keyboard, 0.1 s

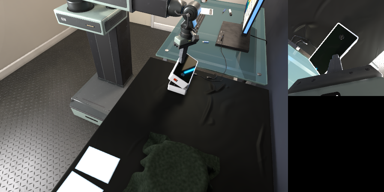R 210 554 751, 0 100 0, -87 0 -49, 0. Camera 689, 1 75 66, 100 -1 0

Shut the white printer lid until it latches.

-
